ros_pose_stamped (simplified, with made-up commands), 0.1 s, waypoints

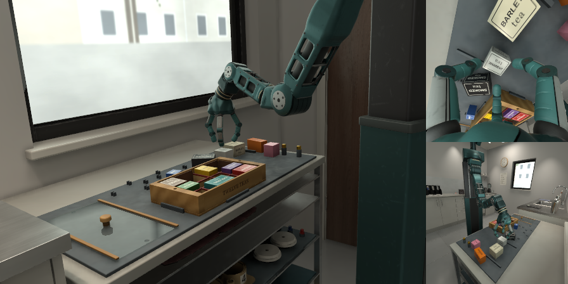R 585 78 90, 0 0 -100, -91 -42 0, 65, tips 0 -41 153, 35 20 152, -35 20 153. Base. Camera -572 655 381, 88 -41 -22, -43 -90 -6
pose: {position: {x: 0.5845, y: 0.0778, z: 0.0899}, orientation: {x: 0.843, y: -0.538, z: 0.002, w: 0.000}}
gripper: {position: 0.0648}
thumb: {thumb_x: 0.0000, thumb_y: -0.0408, thumb_z: 0.1528}
index: {index_x: 0.0349, index_y: 0.0202, index_z: 0.1520}
middle: {middle_x: -0.0354, middle_y: 0.0205, middle_z: 0.1529}
base: {forward: 0.0000, left: 0.0000, turn_left: 0.000}

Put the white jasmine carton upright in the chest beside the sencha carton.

pose: {position: {x: 0.5836, y: 0.0778, z: 0.0838}, orientation: {x: 0.846, y: -0.534, z: 0.000, w: 0.000}}
index: {index_x: 0.0348, index_y: 0.0198, index_z: 0.1519}
middle: {middle_x: -0.0355, middle_y: 0.0203, middle_z: 0.1529}
